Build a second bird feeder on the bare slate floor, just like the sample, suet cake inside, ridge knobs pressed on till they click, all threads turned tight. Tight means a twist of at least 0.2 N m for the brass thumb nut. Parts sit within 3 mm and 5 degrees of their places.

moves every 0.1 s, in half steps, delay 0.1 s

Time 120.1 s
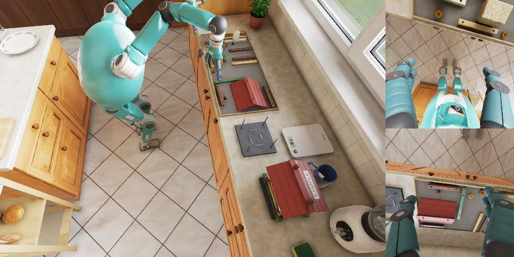C560 R523688447500600500469500595126t500425646i512574647m488574647e467644495 L495688540501600500532500405126t500575645i512426647m488426647e443648591

hold
R499490498e502506503 L499490498
R496470498501500497500e511514503 L496468498501500497500e500492496
R495450499e513512499 L495448499e500488493
R496448500501500497500e514506492 L496448500501500497500e498480489
R500468500e506498494 L499470498e497480490
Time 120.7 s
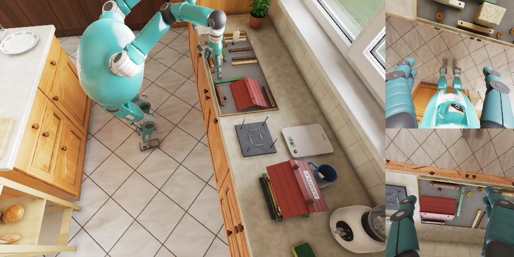C560 R522680447502600500469500595126t500425646i512574647m488574647e468645495 L494679540502600501532500405126t500575645i512426647m488426647e443646591

R500494500e504502495 L500494500e498494497
R500484500e499494491 L501482502e493486492
R500472500501500502500e497490483 L503472501500500500500e485472483
R503490501500500504500e501504481 L504490500499500503500e488480479
R508514502499500505500e509524488 L507514500499500505500e498504489
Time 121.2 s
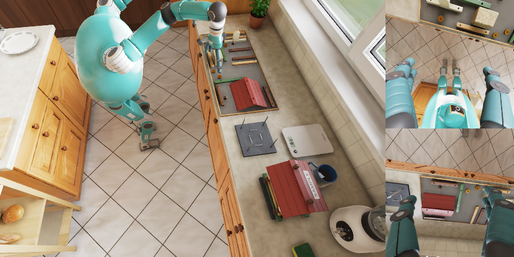C560 R522673447502600501469500595126t500425646i512574647m488574647e469644493 L494673540503600501532500405126t500575645i512426647m488426647e441640588

Re510522497 L506518503
hold
hold
hold
R481520504e482498520 Lt500494500i500506500m500506500
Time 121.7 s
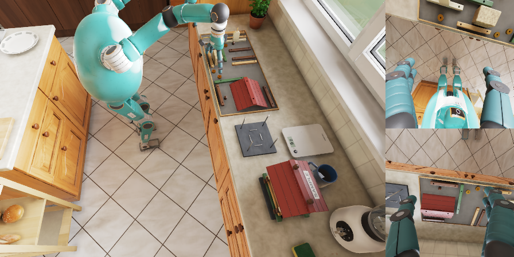C560 R523675447500600500469500595126t500425646i512574647m488574647e470647491 L495675540500600500532500405126t500575645i512426647m488426647e441641586

R467546510e462494538 Lt500488500i500512500m500512500
R452562517e448490549 Lt500488500i500512500m500512500
R443572517e444500551 Lt500490500i500511500m500511500
R437580516e449522551 Lt500493500i500511500m500511500
R438582513e451518543 Lt500495500i500511500m500511500
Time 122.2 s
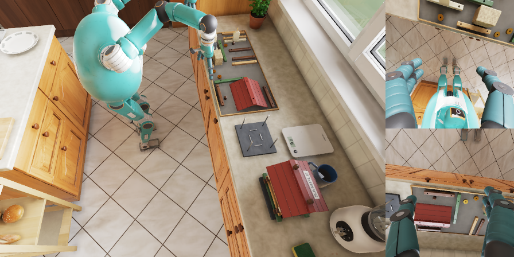C560 R511690451500600501469500595126t500425646i512574647m488574647e460646501 L494675540500600500532500405102t500561646i512441647m488441647e441641586

R441588509e457526537 Lt500495500i500511500m500511500
R443590501e467540531 Lt500494500i500511500m500511500
R448594491e481550523 Lt500492500i500511500m500511500
R454594481e492550514 Lt500492500i500511500m500511500
R460592470e505548504 Lt500491500i500512500m500512500
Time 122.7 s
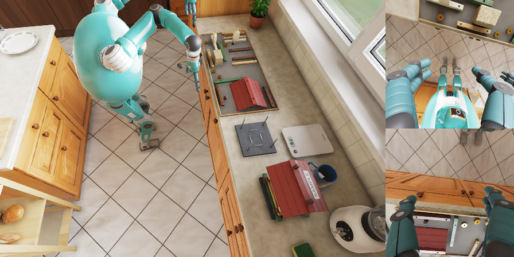C560 R496715451500600500469500595126t500425646i512574647m488574647e451656511 L494675540500600500532500405076t500551646i512458647m488458647e440641586

R466592462e518548494 Lt500491500i500512500m500512500
R474592452e530548485 Lt500491500i500512500m500512500
R479588445 Lt500491500i500506500m500506500
R485586439 Lt500489500i500506500m500506500
R489586437 Lt500488500
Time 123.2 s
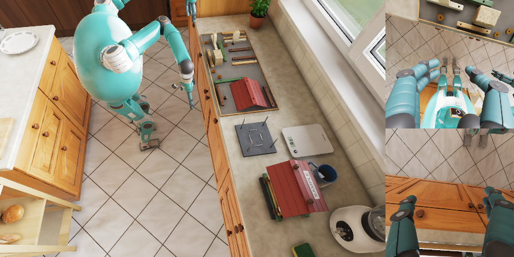C560 R488740439500600500469500595126t500425646i512574647m488574647e457669508 L494675540501600500532500405048t500538646i512473647m488473647e440641586

R489584437 Lt500497499i500502499m500502499
R488584435e541570451 Lt500491498i500509498m500509498
R488584435e536574447 Lt500495500i500501500m500501500
R489586437e532570444 Lt500492498i500504499m500504499
R485586439 Lt500484495i500510497m500510497
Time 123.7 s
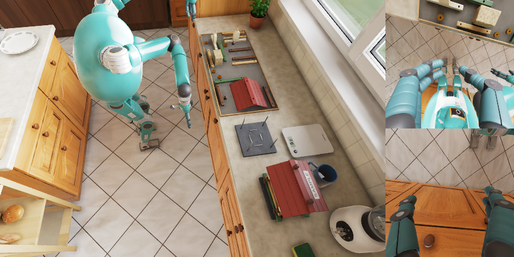C560 R485763422500600500469500595126t500425646i512574647m488574647e469687495 L495675540501600500532500405029t500526645i512479646m488479646e441641586

R479586440 Lt500500501i500498500m500498500
R473586446 Lt500504502
R466588450e492580451
R458588455e475588457 L500500500i500496501m500496501
R452586461e471580459
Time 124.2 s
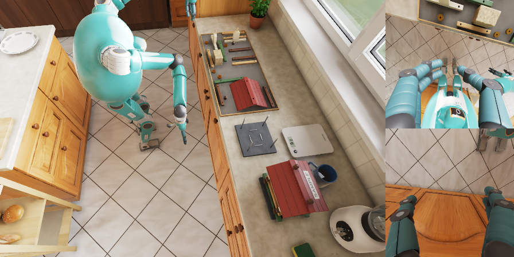C560 R477787407499600500469500595126t500425646i512574647m488574647e472706480 L495675540501600500532500405029t500524645i512478646m488478646e441641586

R449584468e462576467
R442586472e451578471
R434584478e450568474
R430580483
R429580486
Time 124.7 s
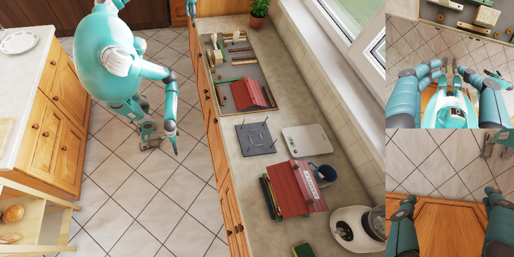C560 R462811399500600500469500595126t500425646i512574647m488574647e461727471 L494675540501600500532500405030t500524645i512477646m488477646e440641586

R429578486502502499500
R429578486
R429578486499500498500
R429578486e434548474
R429578486e431546469
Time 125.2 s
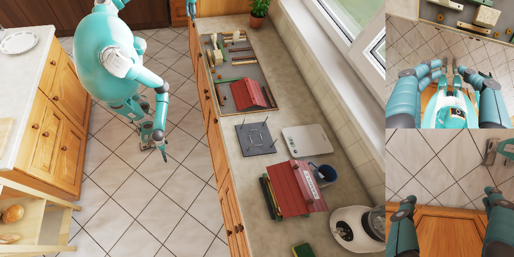C560 R442832395500600500469500595126t500425646i512574647m488574647e448740463 L495675540501600500532500405030t500524645i512477646m488477646e441641586

R427580487
R431578485
R431576485
R437570488e470520448
R448558491e486512448
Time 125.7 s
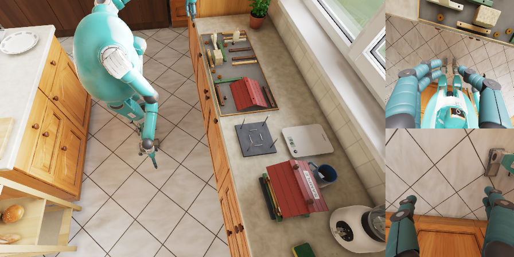C560 R423854392500600501469500595126t500425646i512574647m488574647e432750453 L495675540501600500532500405030t500524645i512477646m488477646e440641586

R463542492e489508458
R479522496
R493508500
hold
hold
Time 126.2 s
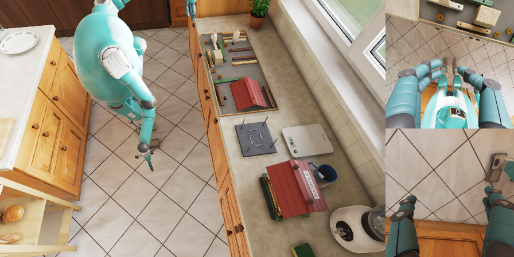C560 R416862391501600500469500595126t500425646i512574647m488574647e428752444 L494675540501600500532500405030t500524645i512477646m488477646e441641586

hold
B501498499
B503496498
B505493496
B506489494
B508486492
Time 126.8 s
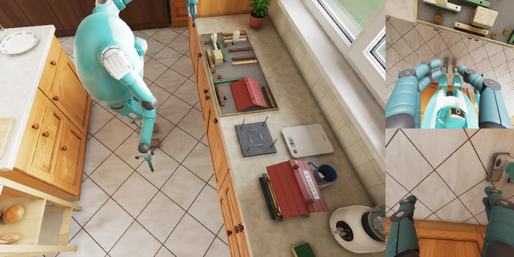C560 R418862389501600500470500595126t500425646i512574647m488574647e430752443 L497675538501600500531500405030t500524645i512477646m488477646e443641585

B510483491
B512480489
B514477488
B515475487
B516473485
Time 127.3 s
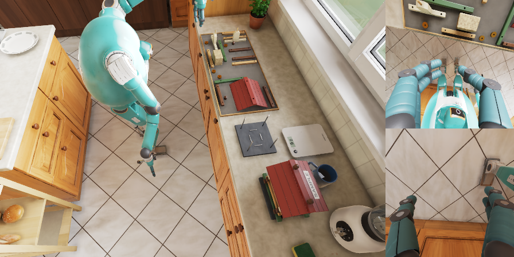C560 R423862379501600500473500596126t500425646i512574647m488574647e436752433 L508675525501600500527500404030t500524645i512477646m488477646e455641575

B517471484
B519468483
B520466482
B521465481
B522464480
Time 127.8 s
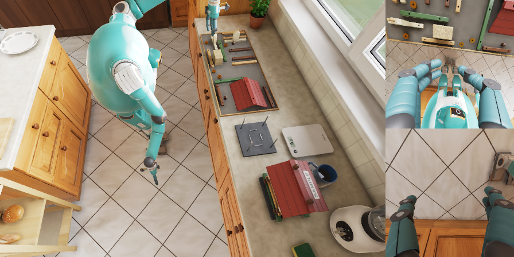C560 R430862363501600500480500598126t500425646i512574647m488574647e447752417 L524675504501600500521500402030t500524645i512477646m488477646e474641557

B522462480
B522461479
B523461479
B524460478
B524460478
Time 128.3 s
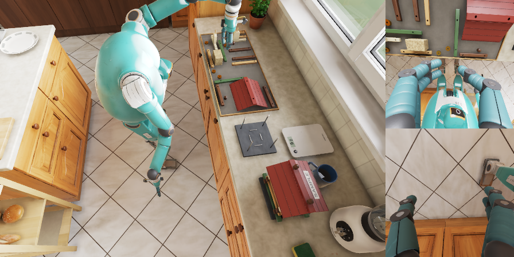C560 R437862344501600500487500599126t500425646i512574647m488574647e458752396 L542675476501600500513500401030t500524645i512477646m488477646e496641534

B523460479
B523461479
B522461479
B522462479
B522463480
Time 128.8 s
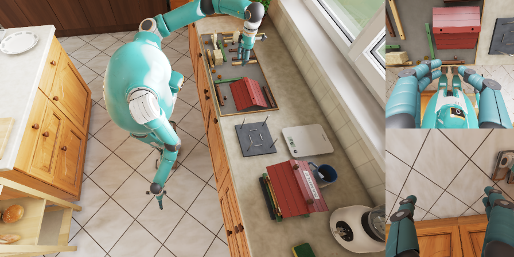C560 R443862323501600500495500600126t500425646i512574647m488574647e468752373 L559675446501600500505500400030t500524645i512477646m488477646e517641507

B521465481
B520467482
B519468483
B518470484
B516472485
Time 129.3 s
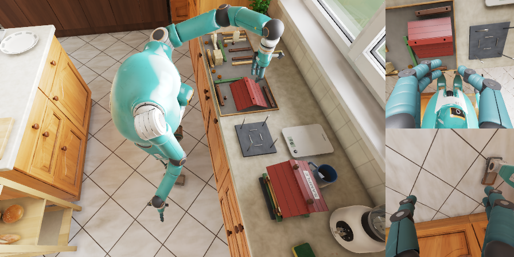C560 R447862305501600500502500600126t500425646i512574647m488574647e476752353 L571675420501600500498500400030t500524645i512477646m488477646e534641483

B515475486
B513478488
B512480489
B510483491
B509486492
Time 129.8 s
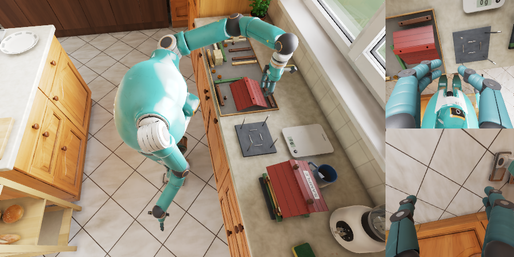C560 R449862292501600500507500600126t500425646i512574647m488574647e480752338 L578675401501600500493500400030t500524645i512477646m488477646e545641465

B507489494
B505492496
B503495498
hold
hold
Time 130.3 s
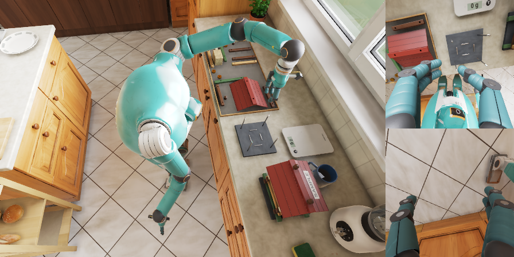C560 R450862287501600500509500600126t500425646i512574647m488574647e482752332 L581675394501600500492500400030t500524645i512477646m488477646e549641458

L499498505t500499500
L498494520500496500500t500497500i500502500m500502500e493488520
L496492541500490500500t500494498i500504499m500504499e486474543
L492504574500480500500t500501500i500501500m500501500e477472576
L488524602501468502500e475490600
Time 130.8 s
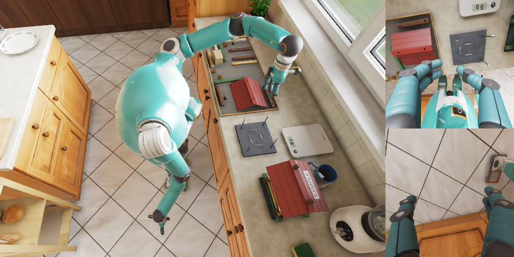C560 R450862287501600500509500600126t500425646i512574647m488574647e482752332 L580674400501600500497500400024t500520645i512479646m488479646e548638462

L488534618501460502500t500503501e470506610
L489540624501458502500
L491536623501458502500
L494542624501456502500
L498538627503456501500
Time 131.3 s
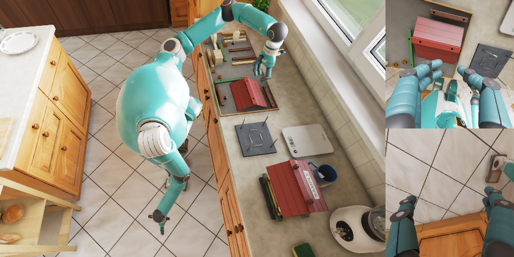C560 R450862287500600500509500600126t500425646i512574647m488574647e482752332 L578684433500600501534501406028t500524645i512478646m488478646e539640491

L500536627503458501500
L499536626501458502500
L495536626501456502500e438512564
L486536626503456501500e432506558
L477536623503458501500
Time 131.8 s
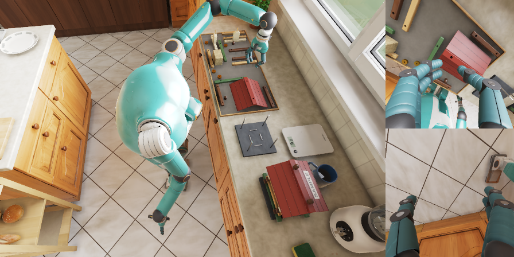C560 R450862287500600500509500600126t500425646i512574647m488574647e482752332 L578694467499600501569502428028t500524645i512478646m488478646e524645513

L466534620501458502500
L458536619501458502500
L454534620501456502500
L453534618501456502500
L449536615500458500500
